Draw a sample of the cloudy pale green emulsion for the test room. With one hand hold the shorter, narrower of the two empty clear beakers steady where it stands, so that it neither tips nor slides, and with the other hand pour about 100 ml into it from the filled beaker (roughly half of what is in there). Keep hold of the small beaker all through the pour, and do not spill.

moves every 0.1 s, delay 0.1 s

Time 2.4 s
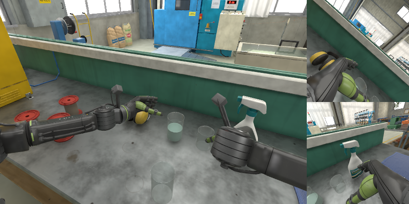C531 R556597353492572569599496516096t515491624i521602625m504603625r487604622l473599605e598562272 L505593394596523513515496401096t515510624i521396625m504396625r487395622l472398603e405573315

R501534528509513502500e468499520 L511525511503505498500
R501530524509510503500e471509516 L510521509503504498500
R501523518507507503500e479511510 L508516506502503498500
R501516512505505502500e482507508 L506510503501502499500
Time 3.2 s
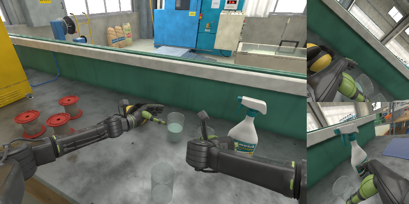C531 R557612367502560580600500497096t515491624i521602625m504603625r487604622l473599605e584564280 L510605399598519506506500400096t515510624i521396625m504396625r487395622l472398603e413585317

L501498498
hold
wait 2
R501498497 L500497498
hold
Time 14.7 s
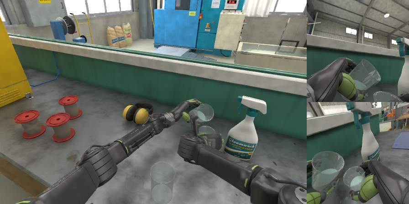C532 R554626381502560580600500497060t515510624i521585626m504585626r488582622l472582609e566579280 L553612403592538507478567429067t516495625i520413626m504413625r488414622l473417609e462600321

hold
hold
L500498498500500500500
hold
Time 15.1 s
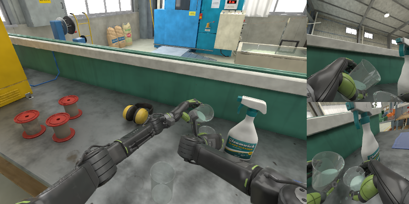C532 R554626381502560580600500497060t515510624i521585626m504585626r488582622l472582609e566579280 L553612403592538508478567429067t516495625i520413626m504413625r488414622l473417609e461600321

hold
L499496501496500499500
L497495504491499497500
L492494505487498497500
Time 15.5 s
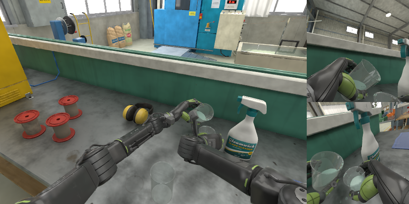C532 R554626381502560580600500497060t515510624i521585626m504585626r488582622l472582609e566579280 L552611404593537505480563425067t516495625i520413626m504413625r488414622l473417609e461599322

L487494502484497497500
L482492499483496497500
L478494495483495496500
L475494492483495496500
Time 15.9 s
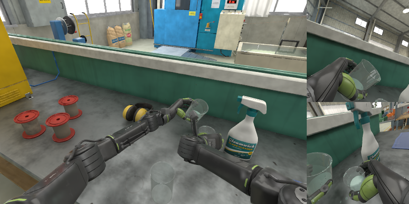C532 R554626381502560580600500497060t515510624i521585626m504585626r488582622l472582609e566579280 L545609404595532502487543411067t515495625i520413626m504413625r488413622l473417609e449597323

L473495489483496496500
L471496488483495496500
L472501488483495495500t502472497i500515499m500509499r500503500
L473507488484494495500
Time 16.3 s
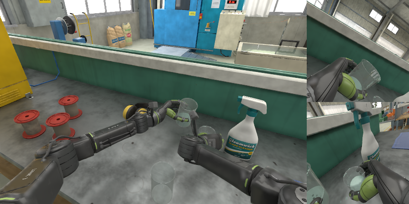C532 R554626381502560580600500497060t515510624i521585626m504585626r488582622l472582609e566579280 L533608400597526502497519402067t515495625i520413626m504413625r488413622l473417609e432593322

L476514489485494495500
L482522492489495496500
L489528495493496498500
L496526496497497499500
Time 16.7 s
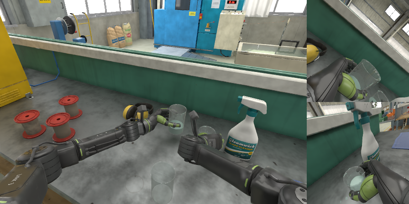C531 R554623383502560580600500498060t515510624i521585626m504585626r488582622l472582609e567576283 L525615400598521506505501400067t516495625i520413626m504413625r488413622l473417609e426594320

L499519498
L501512498
L500505499
L501501498
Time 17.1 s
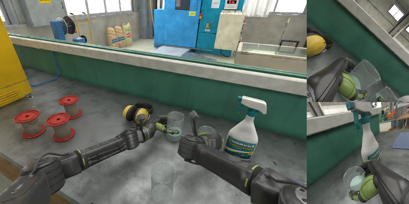C532 R554623383502560580600500498060t515510624i521585626m504585626r488582622l472582609e567576283 L524621399598521507507501400067t516495625i520413626m504413625r488413622l473417609e428599317

hold
hold
hold
Rt500508500i500496500m500498500r500499500 L500499499t501486500i500508500m500504500r500502500
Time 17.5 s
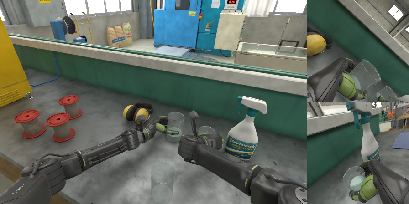C532 R554623383502560580600500498060t515510624i521585626m504585626r488582622l472582609e567576283 L524622399598521507507501400067t516495625i520413626m504413625r488413622l473417609e428600317

Rt499500500i500499500m500499500r500499500 Lt499500500i500501500m500501500r500500501
Rt500498500i500502500m500502500r500502500l500502500 Lt500502500i500498500m500498500r500498500l500498500
Rt500496500i500505500m500505500r500505500l500505500 Lt500504500i500496500m500496500r500495500l500495500
Rt500490500i500511500m500511500r500513500l500513498 Lt500506500i500492500m500492500r500492499l500489498
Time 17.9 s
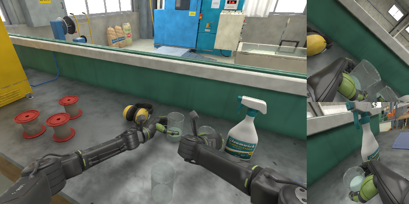C531 R554623383502560580600500498065t515507624i521587626m504587626r487583622l472584609e567576283 L524622400598521507507501400072t516498624i521411626m504411626r487411622l472415609e428600317

Rt500490500i500509500m500508500l500512497 Ll500489497
Rt500494500i500504500 Lt499502500i500496500
Lr500498500l500497499
R500496495t500497500i500503500m500503500r500504500l500505498 L497496498t500510499i500493500m500489500r500489500l500491496
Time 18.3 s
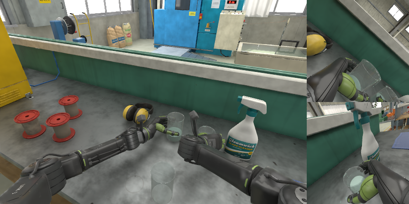C531 R554623383502560580600500498082t515498624i521595626m504595626r487595622l473593608e567576283 L524622400598521507507501400083t515502624i521404626m504405626r487405621l472404606e428600317

R500492489 L490492497
R500485482 L483485497i500493499r500491500
R499477475 L477478497i500496499
R499470472t501492499i500508499m500509500r500507500l500507496 L474469497
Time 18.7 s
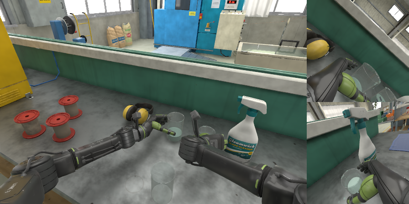C532 R554621374502560580600500497088t515495624i522598626m504598626r487598622l472598606e575575279 L517619396598521507507501400096t515512623i521396625m504394626r487394622l472396603e421598314

R499463473 L474463497
R499457475m500507499r500507500e520469496 L476458498
R499455478500500501500r500504500e514463498 L479456498
R499458482e509462497 L483459498e489477500
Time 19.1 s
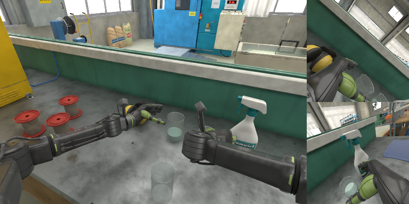C531 R554601366502560580600500498096t515488623i522606624m504606625r487606622l473602603e584559280 L507599398598521507507501400096t515512623i521396625m504394626r487393622l472396602e409579317

R499465486l499502499e505469497 L488466498e493487499
R500477491 L493477498e493476501
R501489496 L497488498
L500497498499500500500
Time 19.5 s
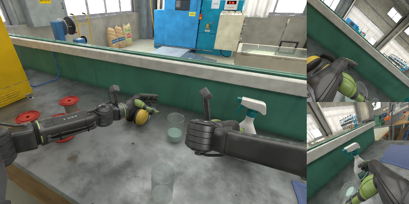C531 R554592362502560580600500497096t516488623i522606624m504606625r487607622l472604602e587552279 L503590398598521507507501400096t515512623i521396625m504394626r487393622l472396602e406571317

L501498499
R500499499
hold
hold
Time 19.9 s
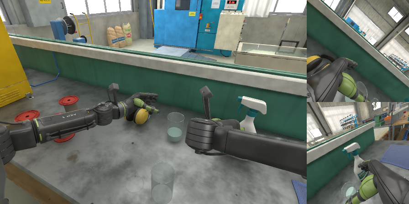C531 R554591362502560580600500497096t516488623i522606624m504606625r487607622l472604602e587551279 L503589398598520507507501400096t515512623i521396625m504394626r487393622l472396602e406571317

hold
hold
hold
hold
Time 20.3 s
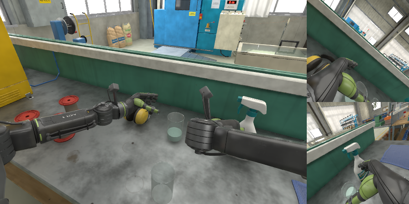C531 R554591362502560580600500497096t516488623i522606624m504606625r487607622l472604602e587551279 L503589398598520507507501400096t515512623i521396625m504394626r487393622l472396602e406571317

hold
hold
hold
hold
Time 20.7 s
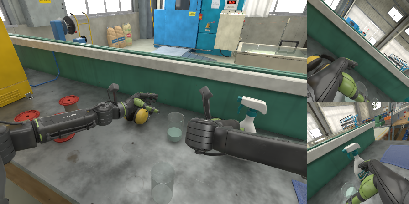C531 R554591362502560580600500497096t516488623i522606624m504606625r487607622l472604602e587551279 L503589398598520507507501400096t515512623i521396625m504394626r487393622l472396602e406571317

hold
hold
hold
hold
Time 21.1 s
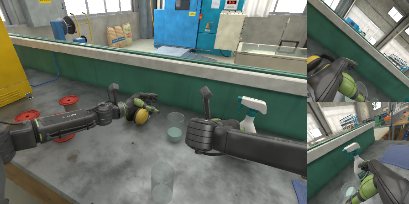C531 R554591362502560580600500497096t516488623i522606624m504606625r487607622l472604602e587551279 L503589398598520507507501400096t515512623i521396625m504394626r487393622l472396602e406571317

hold
hold
hold
hold
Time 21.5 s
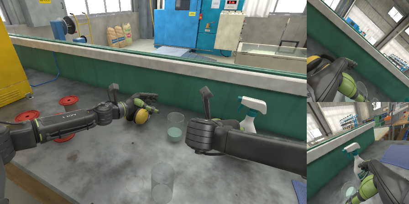C531 R554591362502560580600500497096t516488623i522606624m504606625r487607622l472604602e587551279 L503589398598520507507501400096t515512623i521396625m504394626r487393622l472396602e406571317

hold
hold
hold
hold
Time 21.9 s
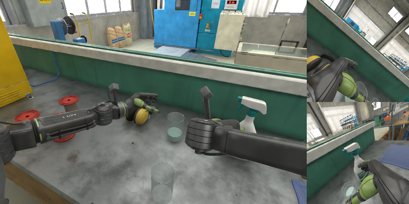C531 R554591362502560580600500497096t516488623i522606624m504606625r487607622l472604602e587551279 L503589398598520507507501400096t515512623i521396625m504394626r487393622l472396602e406571317

hold
hold
hold
hold
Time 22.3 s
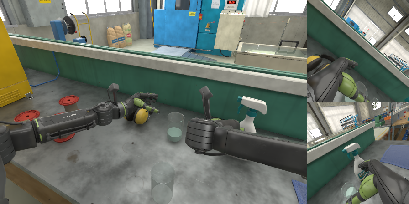C531 R554591362502560580600500497096t516488623i522606624m504606625r487607622l472604602e587551279 L503589398598520507507501400096t515512623i521396625m504394626r487393622l472396602e406571317

hold
hold
hold
hold
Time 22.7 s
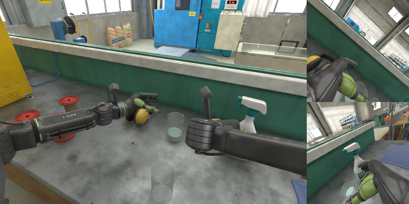C531 R554591362502560580600500497096t516488623i522606624m504606625r487607622l472604602e587551279 L503589398598520507507501400096t515512623i521396625m504394626r487393622l472396602e406571317

hold
hold
hold
hold
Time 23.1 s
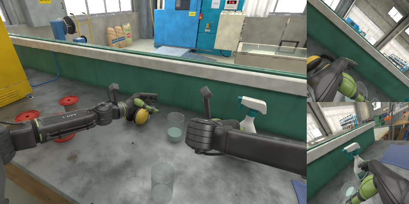C531 R554591362502560580600500497096t516488623i522606624m504606625r487607622l472604602e587551279 L503589398598520507507501400096t515512623i521396625m504394626r487393622l472396602e406571317

hold
hold
hold
hold
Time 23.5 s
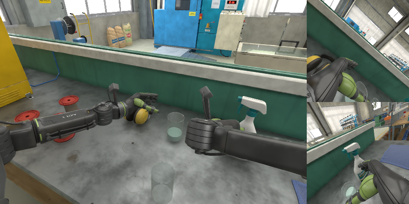C531 R554591362502560580600500497096t516488623i522606624m504606625r487607622l472604602e587551279 L503589398598520507507501400096t515512623i521396625m504394626r487393622l472396602e406571317

hold
hold
hold
hold
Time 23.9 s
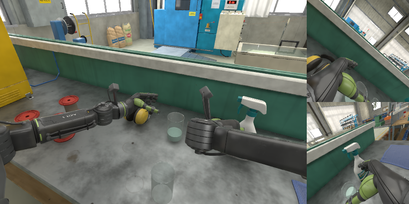C531 R554591362502560580600500497096t516488623i522606624m504606625r487607622l472604602e587551279 L503589398598520507507501400096t515512623i521396625m504394626r487393622l472396602e406571317

hold
hold
hold
hold
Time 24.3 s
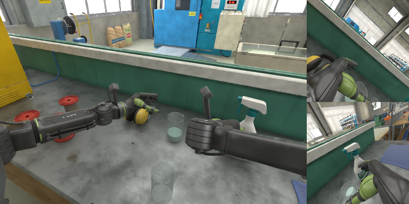C531 R554591362502560580600500497096t516488623i522606624m504606625r487607622l472604602e587551279 L503589398598520507507501400096t515512623i521396625m504394626r487393622l472396602e406571317

hold
hold
hold
hold
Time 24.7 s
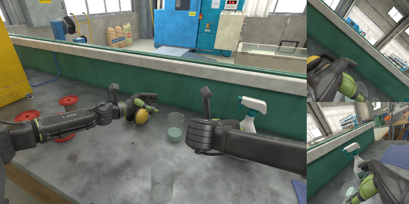C531 R554591362502560580600500497096t516488623i522606624m504606625r487607622l472604602e587551279 L503589398598520507507501400096t515512623i521396625m504394626r487393622l472396602e406571317

hold
hold
hold
hold
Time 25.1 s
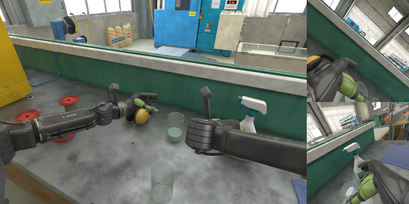C531 R554591362502560580600500497096t516488623i522606624m504606625r487607622l472604602e587551279 L503589398598520507507501400096t515512623i521396625m504394626r487393622l472396602e406571317

hold
hold
hold
hold
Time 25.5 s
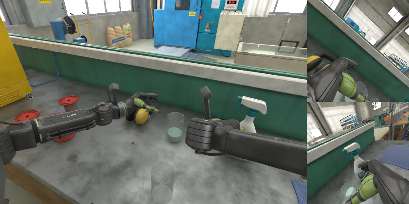C531 R554591362502560580600500497096t516488623i522606624m504606625r487607622l472604602e587551279 L503589398598520507507501400096t515512623i521396625m504394626r487393622l472396602e406571317

hold
hold
hold
hold
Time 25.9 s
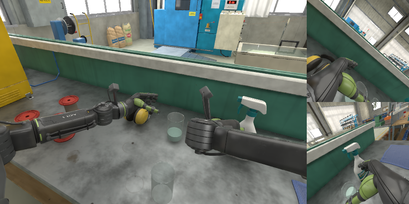C531 R554591362502560580600500497096t516488623i522606624m504606625r487607622l472604602e587551279 L503589398598520507507501400096t515512623i521396625m504394626r487393622l472396602e406571317

hold
hold
hold
hold
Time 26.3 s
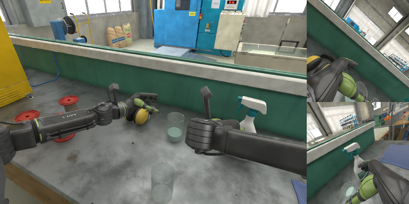C531 R554591362502560580600500497096t516488623i522606624m504606625r487607622l472604602e587551279 L503589398598520507507501400096t515512623i521396625m504394626r487393622l472396602e406571317

done
